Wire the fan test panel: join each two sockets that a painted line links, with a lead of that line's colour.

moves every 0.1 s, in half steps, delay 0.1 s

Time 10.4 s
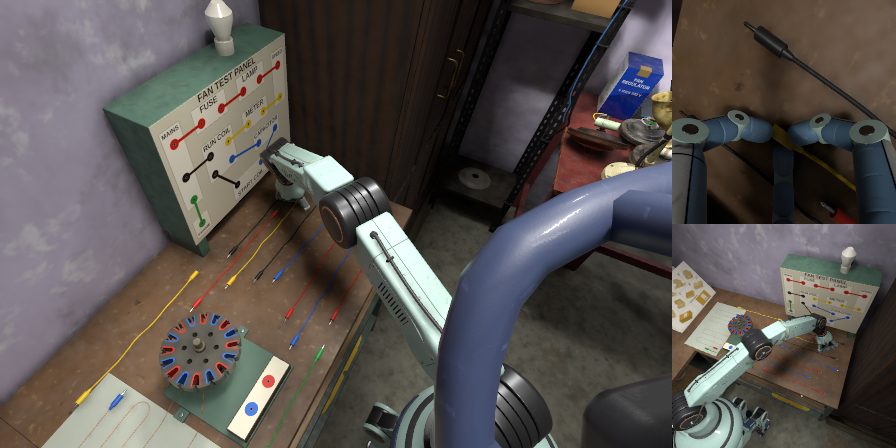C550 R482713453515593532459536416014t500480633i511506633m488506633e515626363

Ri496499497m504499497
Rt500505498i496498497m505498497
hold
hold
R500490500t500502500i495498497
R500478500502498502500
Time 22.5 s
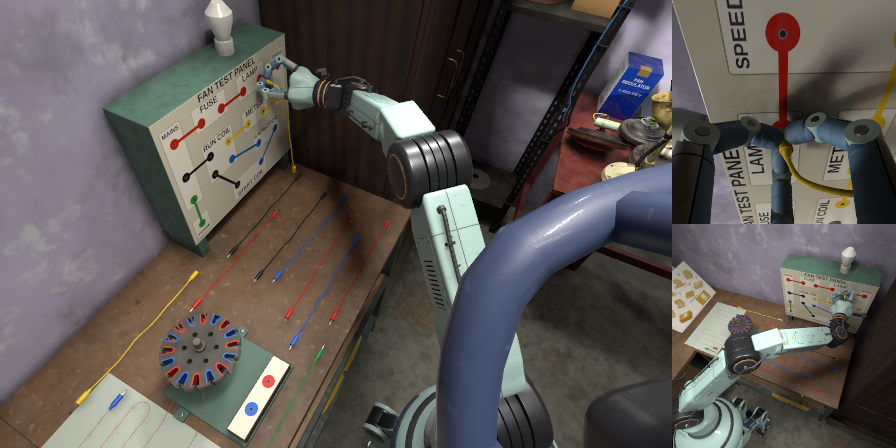C550 R462623466409507541485587453006t500490630i511503633m489503633e539596359

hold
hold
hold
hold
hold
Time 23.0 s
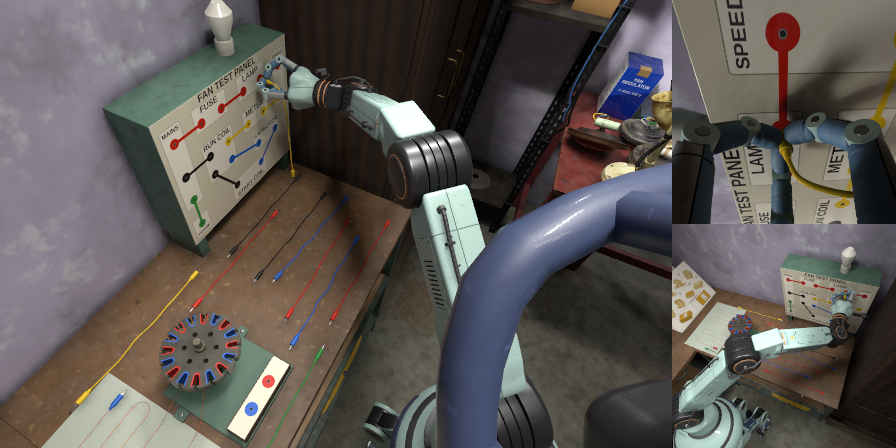C550 R462623466409507541485587453006t500490630i511503633m489503633e539596359

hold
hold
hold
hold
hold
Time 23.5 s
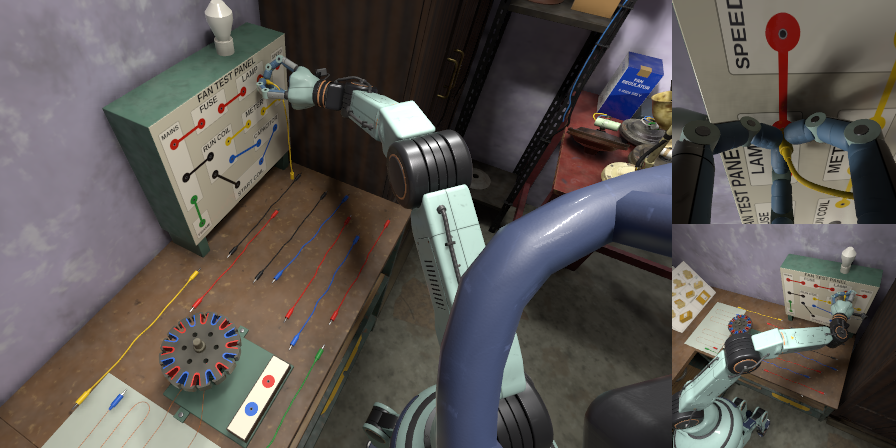C550 R462623466409507541485587453006t500490630i511503633m489503633e539596359

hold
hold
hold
R500500502i488496493m511494493
R502500500t500502499i495499498m505498498
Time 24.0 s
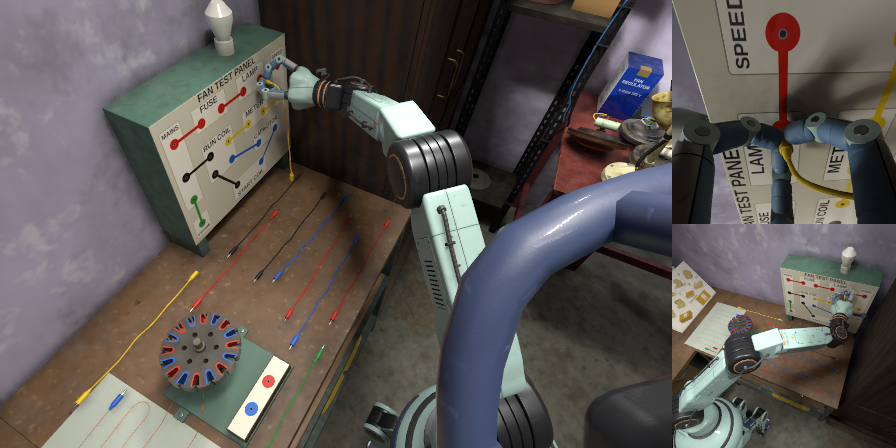C550 R462623466409507541485587453006t500490630i511503633m489503633e539595359

Rt500499500i501500500m499500500
Rt500497500i503501500m498502500
Rt500494500i504502499m496503499
Ri503502499
Rt500498500
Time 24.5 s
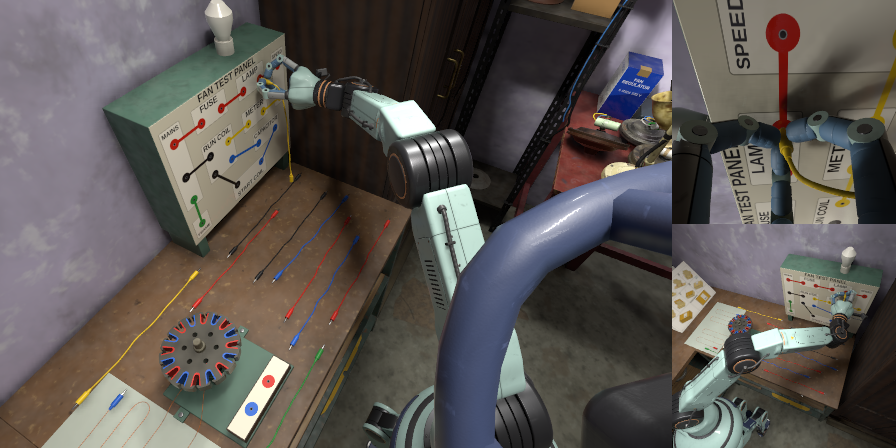C550 R462623466409507541485587453013t500486630i514504633m486505633e539595359

Rt500499501i502503500m498502500
Rt500499502i501503500m499503500
R504500499t500495502i503505500m496504500
R522500488496504499500
R543498477491508497500m498502500
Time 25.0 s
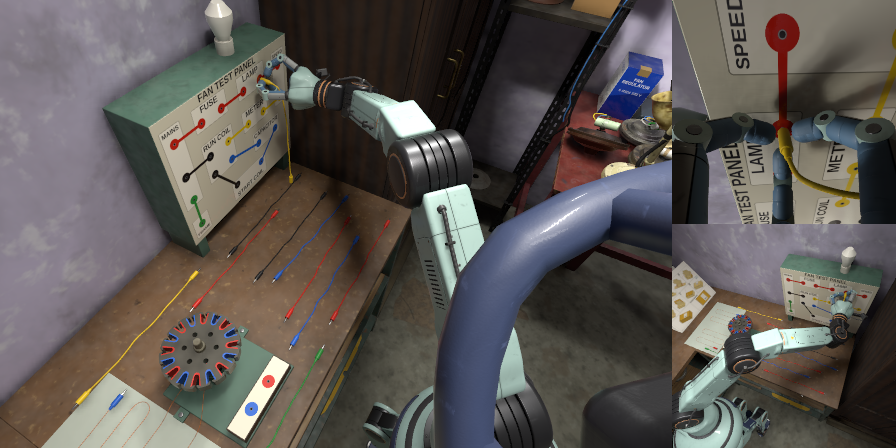C550 R463623465409508542485587452022t500481632i517509632m483509632e540593357

R565496463489510496500
R582502456485512494500t500499500m500501500
R592514453477514485500
R594530452470514477500
R568564471466510467500
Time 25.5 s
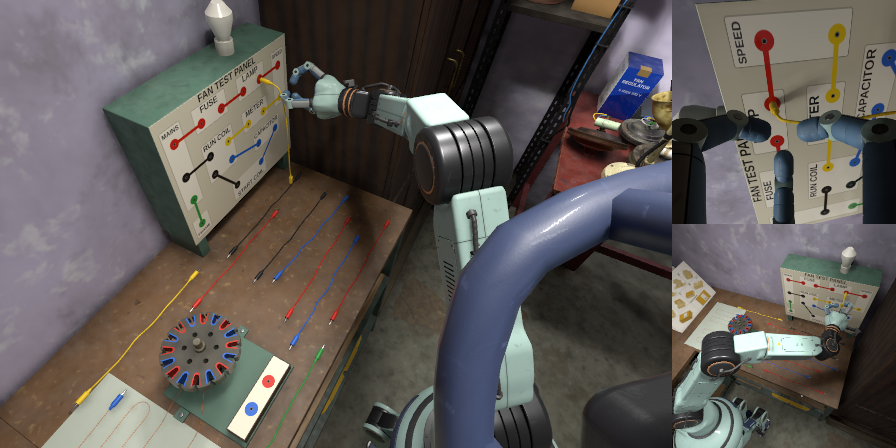C550 R483625455416521550486580441026t500479632i518510633m482511633e547577343

R537598492463506461500
R510614513465502461500
R494612523470498462500
R488610524470494466500
R487612522472492468500
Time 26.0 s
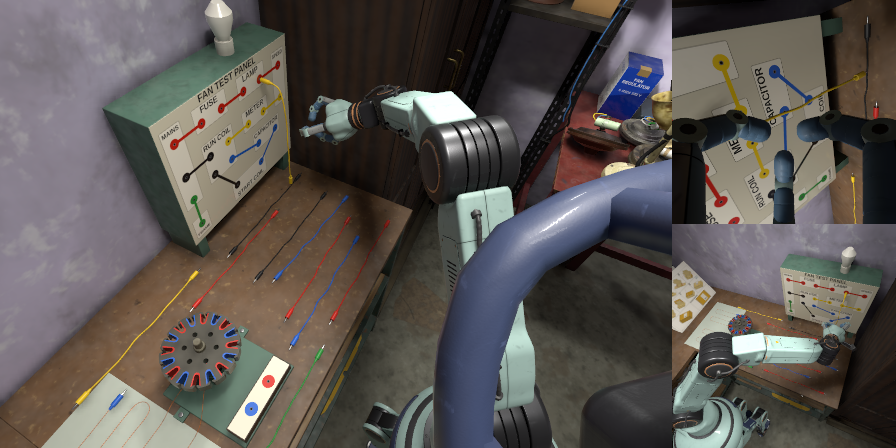C550 R490653455431561539507560420026t500479632i518510633m482511633e544586353

R487608522475492470500
R481602521479492471500
R479590518486494478500
R474582514492494487500
R474564512495496495500
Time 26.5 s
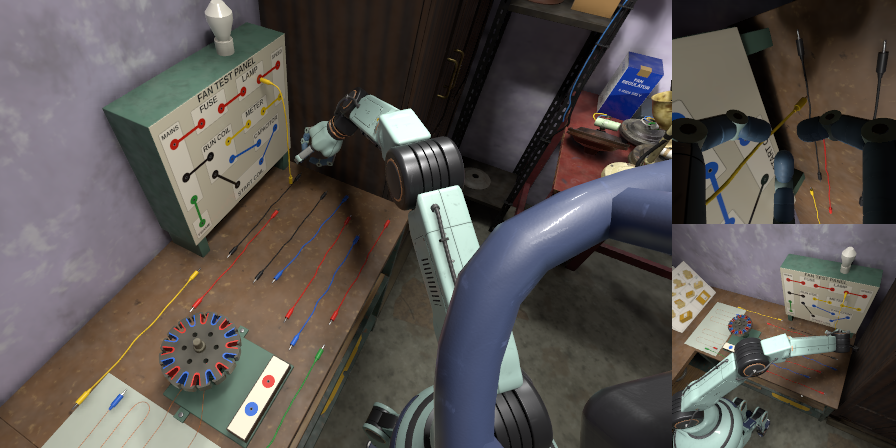C550 R485681461447582521525539412026t500479632i518510633m482511633e538609367

R473550510500496498500
R483528507
hold
hold
hold
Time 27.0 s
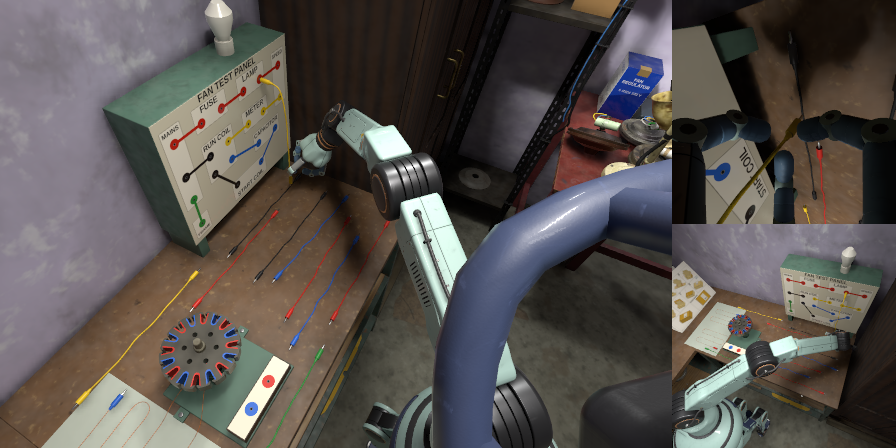C550 R481690462448583519528538412026t500479632i518510633m482511633e536616370

R490516486494500511500
R481530473491498522500
R477536483494498515500
R475534498
R478528504
